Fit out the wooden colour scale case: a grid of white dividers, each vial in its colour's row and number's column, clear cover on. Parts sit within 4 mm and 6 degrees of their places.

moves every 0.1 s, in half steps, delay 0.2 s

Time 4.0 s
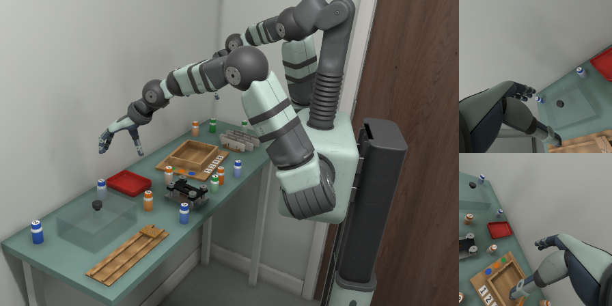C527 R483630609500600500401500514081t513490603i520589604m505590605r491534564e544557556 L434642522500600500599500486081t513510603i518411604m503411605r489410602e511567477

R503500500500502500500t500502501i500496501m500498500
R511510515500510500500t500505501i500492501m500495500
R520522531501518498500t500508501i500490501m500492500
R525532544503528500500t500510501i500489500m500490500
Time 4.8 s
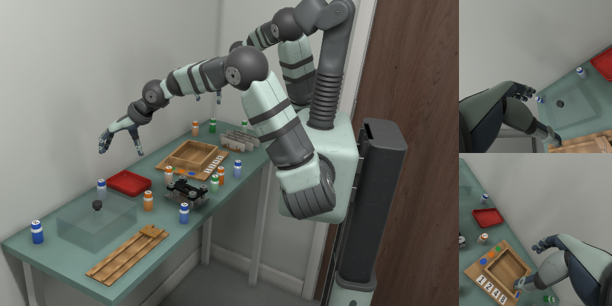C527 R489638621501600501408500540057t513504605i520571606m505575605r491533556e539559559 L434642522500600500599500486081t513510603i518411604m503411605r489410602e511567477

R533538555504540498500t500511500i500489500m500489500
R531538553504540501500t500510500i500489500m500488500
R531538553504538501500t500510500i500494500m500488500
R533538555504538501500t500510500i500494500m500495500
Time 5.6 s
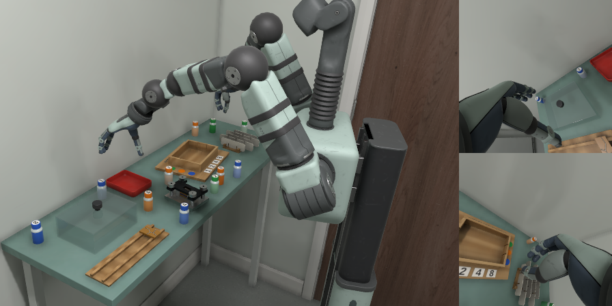C527 R501654644503600505442498581016t513524605i520552606m505554606r491533556e527564568 L434642522500600500599500486081t513510603i518411604m503411605r489410602e511567477

R531536553504540501500t500502500i500501500m500499500r500501500
R531536553506538499500i500502501m500501501
R533538555504538501500i500503501r500500501
R533538555504538501500
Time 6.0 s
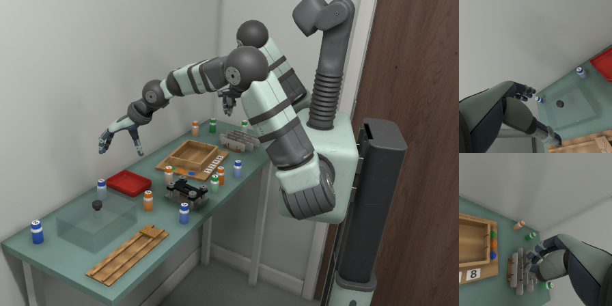C527 R507663656504600506468495595008t513530604i520550605m505550605r491534555e518571575 L434642522500600500599500486081t513510603i518411604m503411605r489410602e511567477

R531538553504538501500t500499500
R531536553506538502500
R531536553506538502500
R531536553506538502500
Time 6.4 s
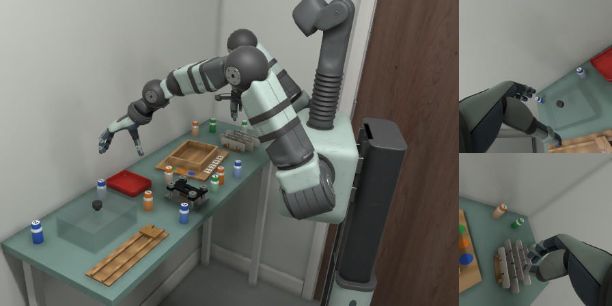C527 R513672669505600508496493600012t513527605i520552605m505551606r491534556e512580584 L434642523500600500599500486081t513510603i518411604m503411605r489410602e511567477

R531538553505538503500
R531540553505538503500
R529542552506538502500
R525546544506536502500
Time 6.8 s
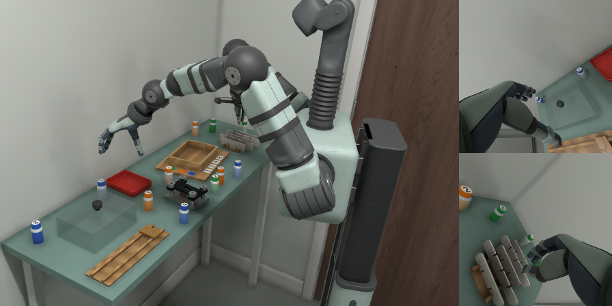C527 R520681683506599510528489595012t513527605i520552605m505551606r491534556e509592598 L434642522500600500599500486081t513510603i518411604m503411605r489410602e511567476

R520546534505534503500
R513538519503524502500
R508526506502512501500
R504512498
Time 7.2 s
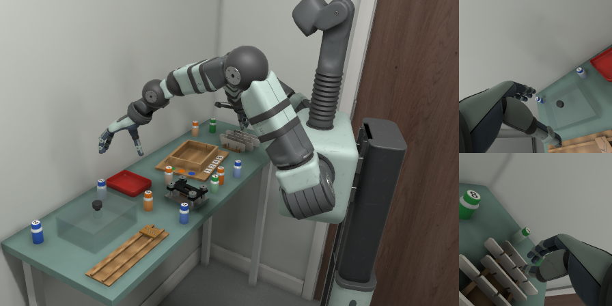C527 R524690690506599511549487586012t513527605i520552605m505551606r491534556e509601605 L434642523500600500599500486081t513510603i518411604m503411605r489410602e511567476

hold
hold
hold
hold
hold
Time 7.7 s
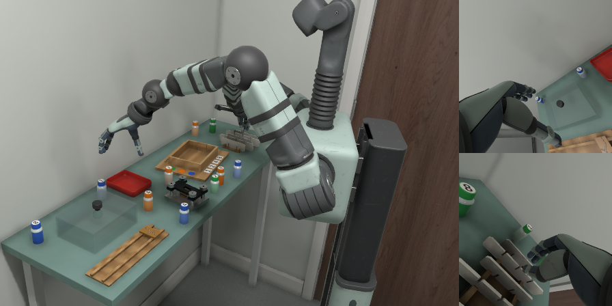C527 R525693691507599511551487585012t513527605i520552605m505551606r491534556e509604607 L434642522500600500599500486081t513510603i518411604m503411605r489410602e511567476

R502496497
hold
R502496497
R502496497
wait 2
R495514494
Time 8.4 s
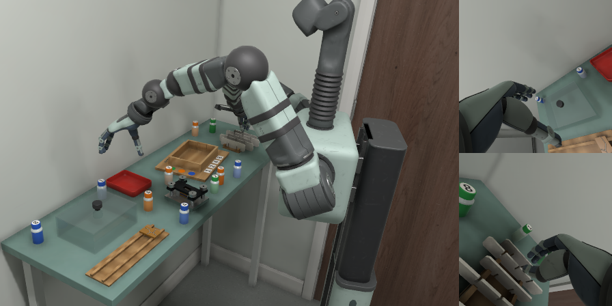C527 R525693691507599511551487585012t513527605i520552605m505551606r491534556e509604607 L434642522500600500599500486081t513510603i518411604m503411605r489410602e511567476

R490530490
R493532493
R499526494
R502514497
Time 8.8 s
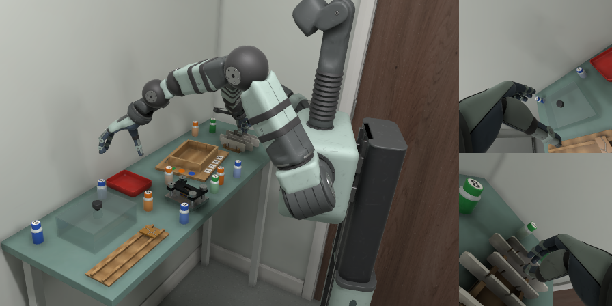C527 R523698690507599511551487585012t513527605i520552605m505551606r491534556e508608608 L434642522500600500599500486081t513510603i518411604m503411605r489410602e511567476

hold
hold
hold
Rt500502500i500498500m500498500
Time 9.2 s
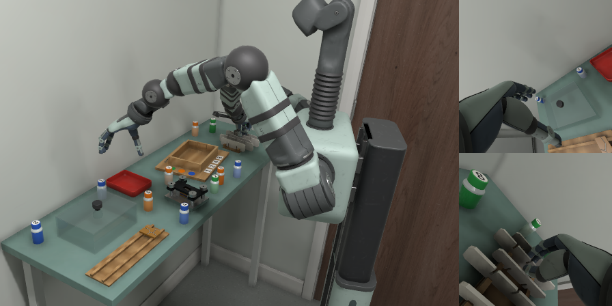C527 R523700689507599511551487585012t513527605i520552605m505551606r491534556e508609608 L434642522500600500599500486081t513510603i518411604m503411605r489410602e511567476

Rt500505500i500495500m500494500
Rt500505500i500495500
Rt500505500i500494500m500494500
Rt500505500i500494500m500499500
Rt500505500
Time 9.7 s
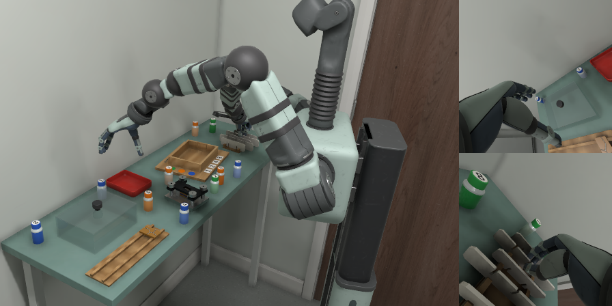C527 R523700689507599511551487585003t513531605i520547606m505546606r491534556e508609608 L434642522500600500599500486081t513510603i518411604m503411605r489410602e511567476

Rt500503498i499498498m500497498
Rt500507497i499496498m499494497r500500498
R501496498t501510496i499495497m499493497
R501486498r500500497
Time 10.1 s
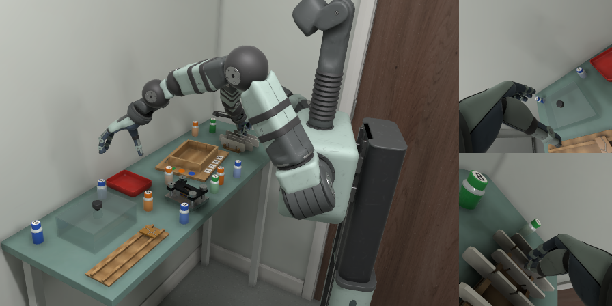C527 R523700689507599511551487585000t513533605i520545606m505546606r491534556e508609608 L434642522500600500599500486081t513510603i518411604m503411605r489410602e511567476

R501472498e495490489
R502456497m500495498r500500498e496480485
R501446496500498500500r500500498e501468484
R497442490500490500500e505458482
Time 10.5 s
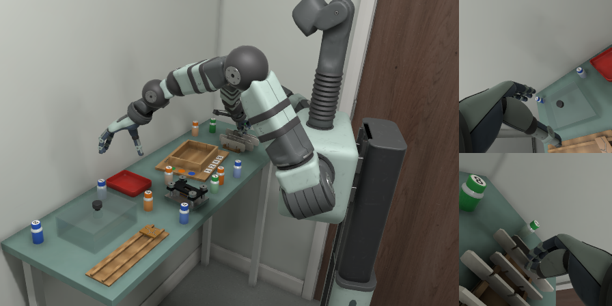C527 R523697690507599511551487585000t513533604i520544605m505544605r491534553e508608607 L434642523500600500599500486081t513510603i518411604m503411605r489410602e511567476

R490446486500482500500r500500498
R482456477500472500500
R470468469500466500500r500501498
R465480463500464500500
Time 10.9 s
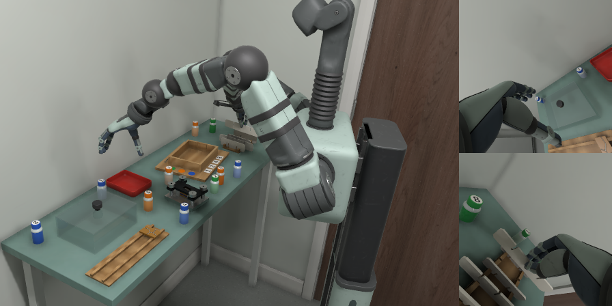C527 R521685688505599512543487589000t513533604i520544605m505544606r491534550e508597601 L434642522500600500599500486081t513510603i518411604m503411605r489410602e511567476

R464490460500462500500
R464496460500462500500r500501498
R462498461500464500500
R462498461500464500500
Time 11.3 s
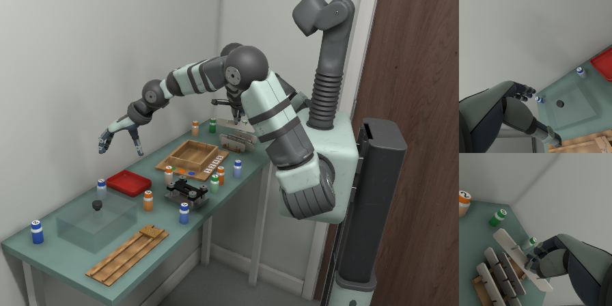C527 R514681680502599513517487598000t513533604i520544605m505544606r491535549e507592594 L434642522500600500599500486081t513510603i518411604m503411605r489410602e511567476

R463498459500462500500
R464498460499462502500
R463498462499464502500
R463498462500464500500
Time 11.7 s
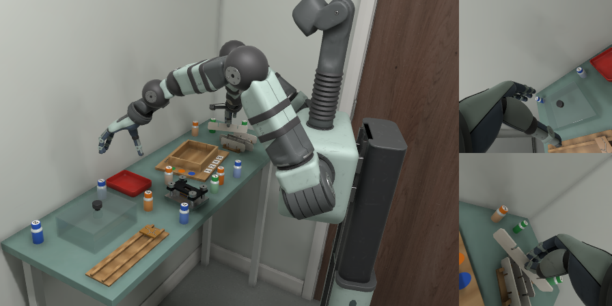C527 R506682673500599513493487599000t513533604i520544605m505544606r491536547e507590591 L434642522500600500599500486081t513510603i518411604m503411605r489410602e511567477

R462498461500462500500e496496488
R463498459499462502500
R463498459499464502500
R464498460500464500500
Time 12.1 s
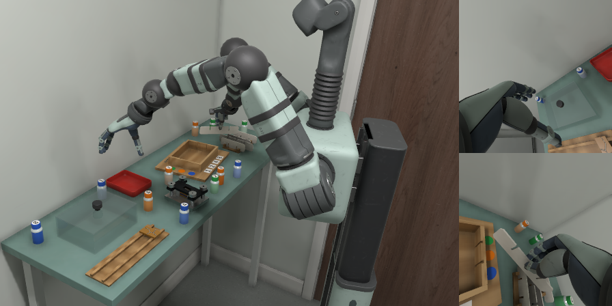C527 R498681665496599513466487593000t513533604i520544605m505544606r491536547e507587588 L434642522500600500599500486081t513510603i518411604m503411605r489410602e511567477

R463498462500462500500
R463498462499462502500
R462498461499464502500
R462498461500464500500
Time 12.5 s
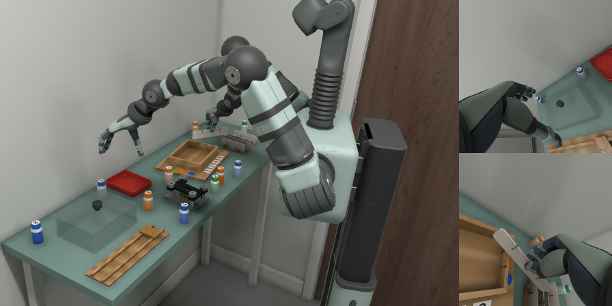C527 R489681657493599511442487580000t513533604i520544605m505544606r491536547e508586587 L434642522500600500599500486081t513510603i518411604m503411605r489410602e511567477

R462498461500462500500
R464500460500462500500
R466502461500464500500
R465508463499464502500
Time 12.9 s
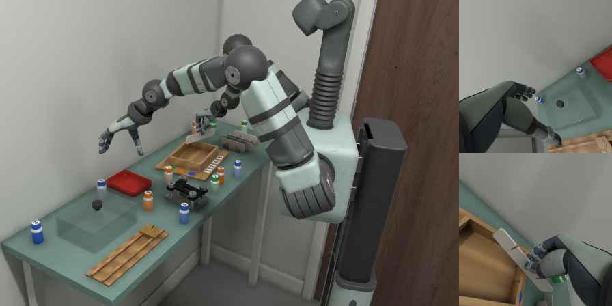C527 R480681649490599508422487561000t513533604i520544605m505544606r491536547e510585589 L434642522500600500599500486081t513510603i518411604m503411605r489410602e511567477

R467516467499466502500
R479520478500478500500
R492518487500490500500
R499510492
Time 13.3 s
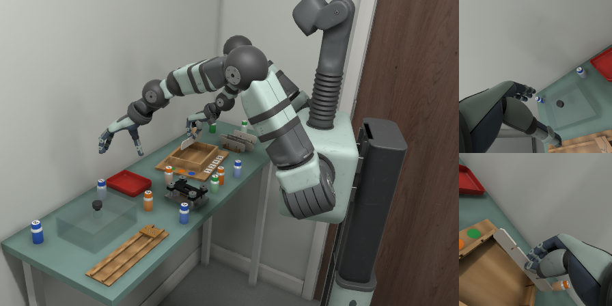C527 R473684641488599505409487538000t513533604i520544605m505544606r491536547e510587592 L434642522500600500599500486081t513510603i518411604m503411605r489410602e511567477

hold
hold
hold
R503498500501500498500
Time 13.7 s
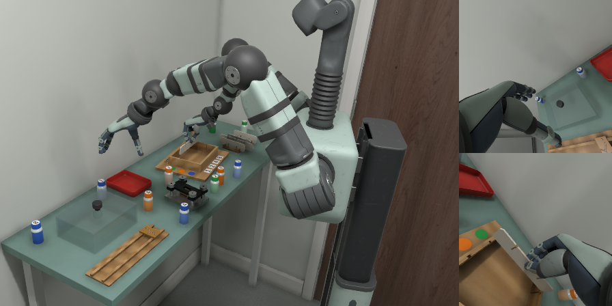C527 R471686640488599504407487534000t513533604i520544605m505544606r491536547e509589593 L434642522500600500599500486081t513510603i518411604m503411605r489410602e511567477

R502502501502500494500
R499506502502500490500
R499508502504500488500
R499508502504498491500
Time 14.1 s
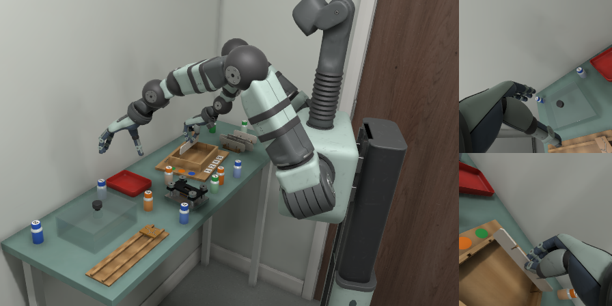C527 R471687640490599505407489534000t513533604i520544605m505544606r491536547e508589592 L434642523500600500599500486081t513510603i518411604m503411605r489410602e511567477

R502508501503500492500
R501508498502500494500
R501510498t502511496r500501500
R502510497
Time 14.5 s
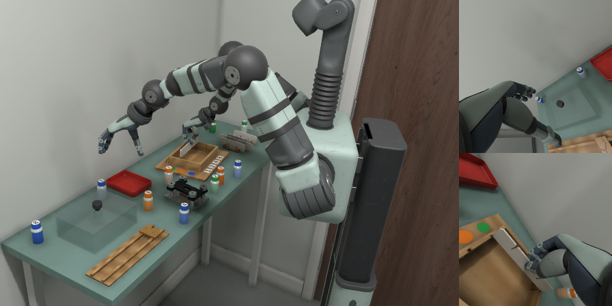C527 R471689641497600507406495534000t513533604i520544605m505544606r491536547e506591590 L434642522500600500599500486081t513510603i518411604m503411605r489410602e511567477

R502510497
R502510497
R503510500
R503508500
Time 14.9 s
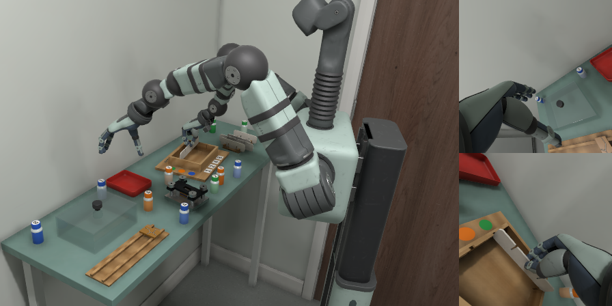C527 R471692641498600507406496533000t513533604i520544605m505544606r491536547e505593590 L434642522500600500599500486081t513510603i518411604m503411605r489410602e511567477

R503510500
R503510500
R503510502
R504512501
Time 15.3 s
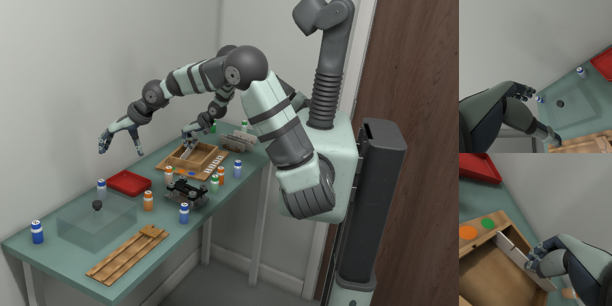C527 R471694640498600507406496533000t514533604i520545605m505544605r491537547e504594591 L434642522500600500599500486081t513510603i518411604m503411605r489410602e511567477

R504514501
R500500500500500500500t500510496
R502498501
hold
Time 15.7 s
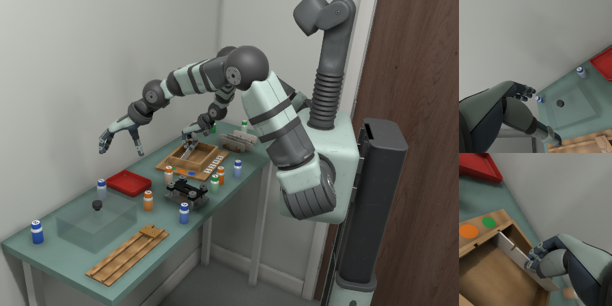C527 R471695640498600508406495533000t514534604i520544605m505544605r491537547e504595591 L435642522500600500599500486081t513510603i518411604m503411605r489410602e511567477

hold
hold
hold
hold
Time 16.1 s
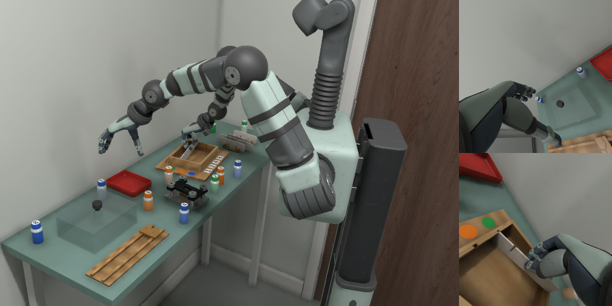C527 R471695640498600508406495533000t514533604i520544605m505544606r491537547e504594591 L434642522500600500599500486081t513510603i518411604m503411605r489410602e511567477

R504500505490502503500
R504502508478504507500
R504506508477504508500
R504510508485502507500t499510497
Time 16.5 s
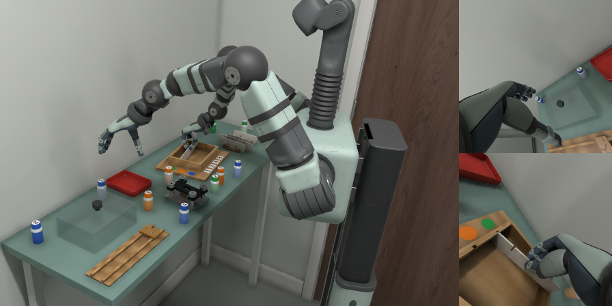C527 R471695641496600500406496535000t514533604i520544605m505544605r491537547e506595596 L434642522500600500599500486081t513510603i518411604m503411605r489410602e511567477

R504514505492500504500
R502518504
R502520504
R502520501
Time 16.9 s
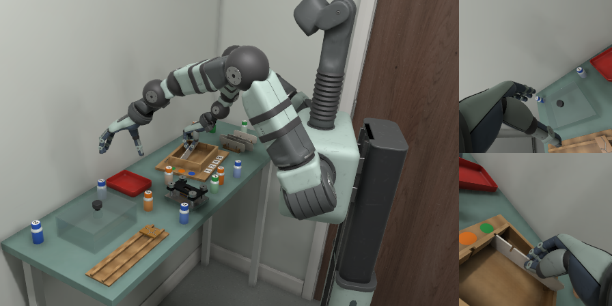C527 R471696641492599493407495536000t514533604i520544605m505544605r491537547e508597601 L435642522500600500599500486081t513510603i518411604m503411605r489410602e511567477

R502518501
R502498501t498511496i499497499
hold
hold
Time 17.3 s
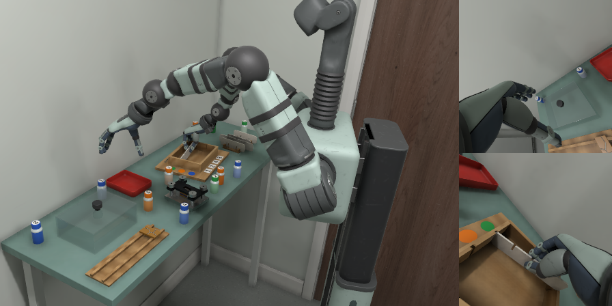C527 R471697641492599493407495536000t514533604i520544605m505544606r491537547e508597601 L435642522500600500599500486081t513510603i518411604m503411605r489410602e511567477

hold
hold
hold
R503490500492500504500
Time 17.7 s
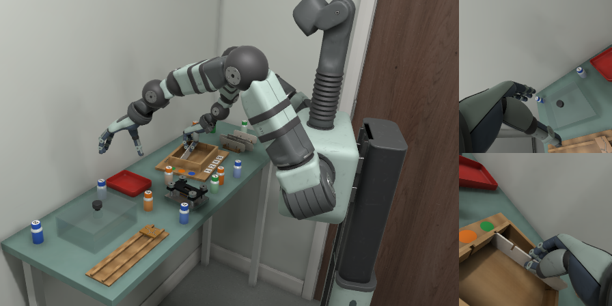C527 R471697641492599492407495536000t514533604i520544605m505544605r491537547e508597601 L434642522500600500599500486081t513510603i518411604m503411605r489410602e511567477

R502480501485502507500
R502470501482502512500
R503468500482500512500
R504474498484500509500
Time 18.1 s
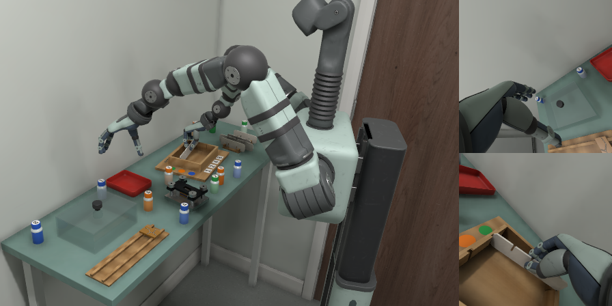C527 R471695642489598486407495537000t513533604i520544605m505544606r491537547e510596604 L434642523500600500599500486081t513510603i518411604m503411605r489410602e511567477

R502482497488500506500
R502490497
Rt498511496
hold
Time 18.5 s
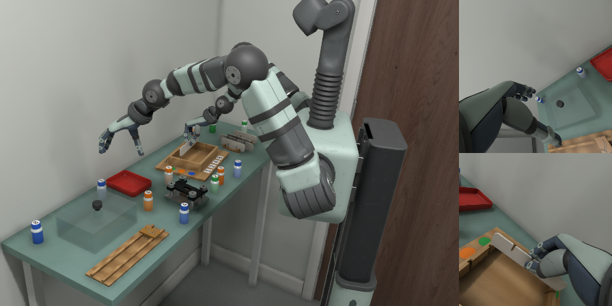C527 R471690641483595476408493537000t513533604i520544605m505544606r491537547e515595609 L434642522500600500599500486081t513510603i518411604m503411605r489410602e511567476

hold
R502500497502500501500
R504506498504500505500
R505510496505500506500
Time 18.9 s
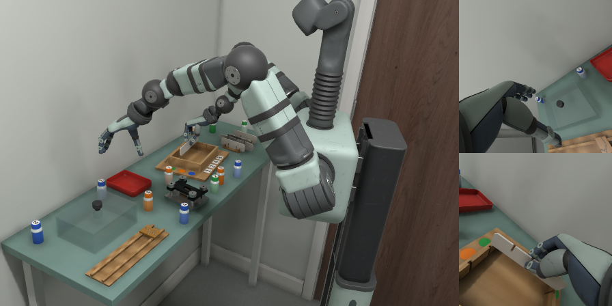C527 R471690641483595476408493537000t513533604i520544605m505544606r491537547e516595609 L434642522500600500599500486081t513510603i518411604m503411605r489410602e511567476

R505510496504500505500
R502510497
R502510497
R501508498
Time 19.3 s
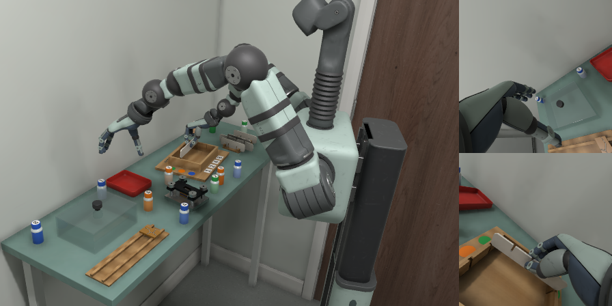C527 R471692641479595478408489537000t513533604i520544605m505544606r491537547e516596610 L434642522500600500599500486081t513510603i518411604m503411605r489410602e511567476

R501508498
R502510497
R502510497
R501510498
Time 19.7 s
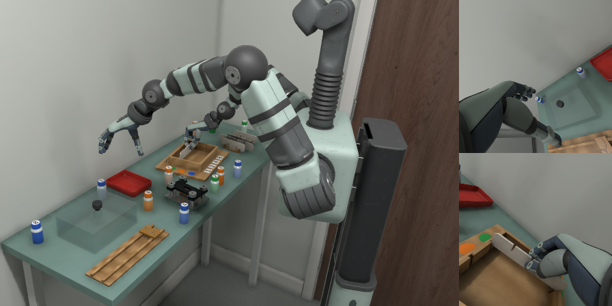C527 R471695641479595478408489537000t513533604i520544605m505544606r491537547e515598611 L434642522500600500599500486081t513510603i518411604m503411605r489410602e511567476

R501510498
R502508497
R502508497
R503510500502500501500
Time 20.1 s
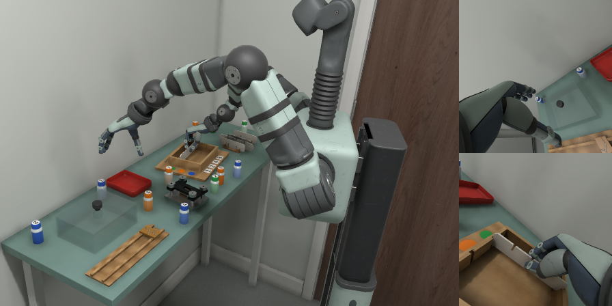C527 R471697641479595478408489537000t513533604i520544605m505544606r491537547e515600612 L434642522500600500599500486081t513510603i518411604m503411605r489410602e511567476

R503510500
R502508497
R502508497
hold
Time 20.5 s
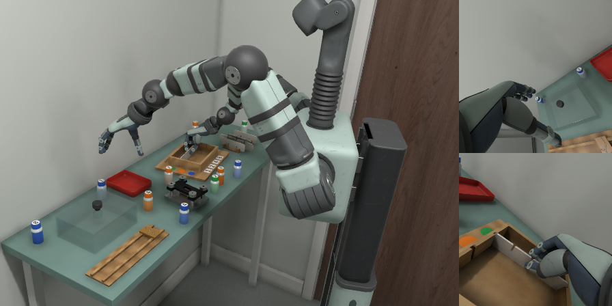C527 R471700641479595479408488537000t513533604i520544605m505544606r491537547e515602613 L434642522500600500599500486081t513510603i518411604m503411605r489410602e511567476

R501500498
hold
hold
Rt498507497i499498499m500496498
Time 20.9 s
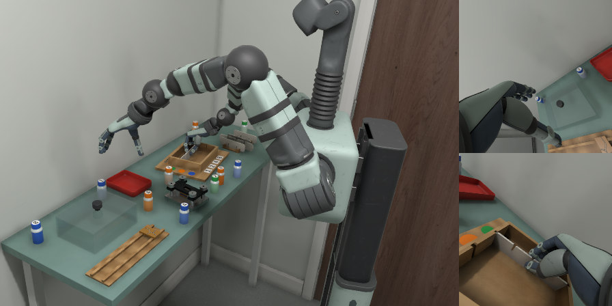C527 R471700641479595479408488537000t513533604i520544605m505544606r491537547e515603613 L434642522500600500599500486081t513510603i518411604m503411605r489410602e511567476

R501502498t499502500i500499500m500499500
Rt500499500i500501500m500501500
hold
Rt500499500i500501500m500501500
R501496498t500499500i500501500m500501500
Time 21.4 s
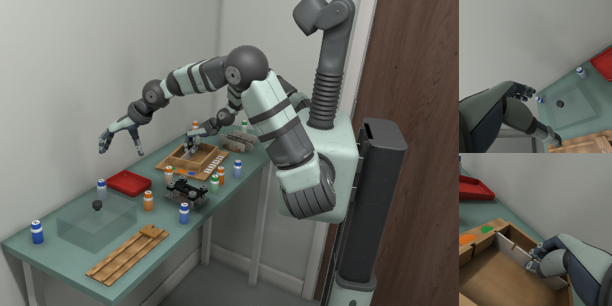C527 R471701641479595479408488537000t513532605i520545605m505545606r491537547e515603613 L434642522500600500599500486081t513510603i518411604m503411605r489410602e511567477

R502478497500502500500t500497500i500503500m500503500
R504460498500506500500t499494500i500505500m500506500r500499503
R507450500500518497500t499496500i500505500r500499504
R514450505498530496500m500503499r500499504
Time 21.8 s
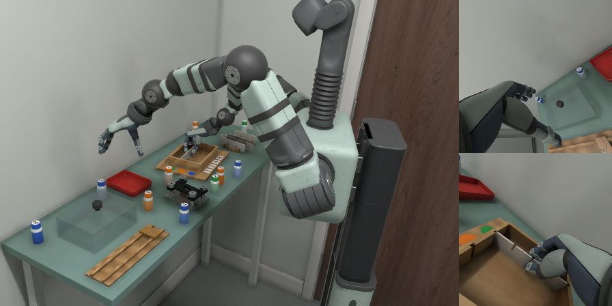C527 R471698641479595479408488538005t513530605i520547605m505547606r491536547e515599612 L434642523500600500599500486081t513510603i518411604m503411605r489410602e511567476

R522456513498538496500r500499504
R529464521499538494500r500499504
R536476525499538492500
R539484528499538492500r500499502
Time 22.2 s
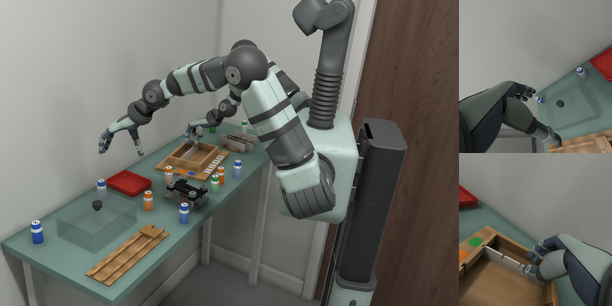C527 R474690643477596482417491555012t512527605i520551605m505551605r491535552e516591606 L434642522500600500599500486081t513510603i518411604m503411605r489410602e511567476

R541492529499538494500e490490476
R541496529502538494500
R541498529500538493500
R541496529500538493500
